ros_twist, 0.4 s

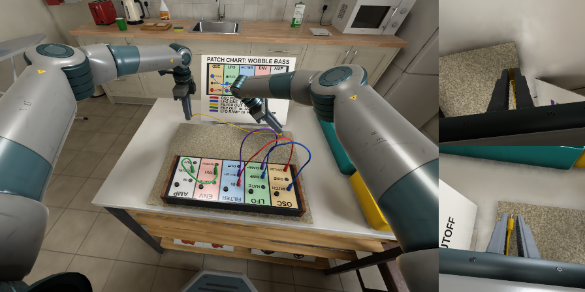R 735 -199 51, -4 -71 -70, -100 6 0, 18. L 760 211 71, 0 0 -100, 100 -7 0, 11. Base. Head 6 47. Camera 137 9 563, 67 7 -74, 10 -100 0

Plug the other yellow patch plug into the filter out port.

right_twist: {linear: {x: -0.001, y: 0.000, z: -0.049}, angular: {x: 0.00, y: 0.00, z: 0.00}}
right_gripper: {position: 0.018}
left_twist: {linear: {x: 0.000, y: 0.000, z: 0.000}, angular: {x: 0.00, y: 0.00, z: 0.00}}
left_gripper: {position: 0.000}
cmd_vel: {linear: {x: 0.000, y: 0.000}, angular: {z: 0.000}}
head: {pan: 0.00, tilt: 0.00}
